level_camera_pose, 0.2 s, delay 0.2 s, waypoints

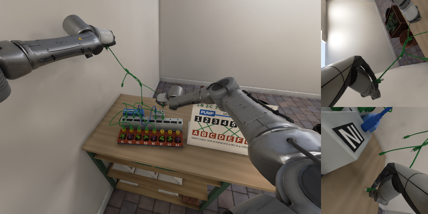R 19 667 757, 15 89 43, -95 1 30, 0, tips 17 40 133, 17 62 136, 7 48 68, -12 47 60. L -301 237 764, -42 51 75, -87 0 -49, 0, tips 18 -40 122, 19 -61 123, 7 -49 68, -11 -47 60. Base. Head -19 42. Camera 714, 0 67 74, 100 0 0
R505667439515589543405501530000t500500500i500500500m500500500r500500500 L425559441458551575413500451000t500500500i500500500m500500500r500500500 B500500500 E500500

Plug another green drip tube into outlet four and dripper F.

R505667439515589543404501530000t506539478i510455472 L424553441459550576412500452000t503472483i505524485 E501500
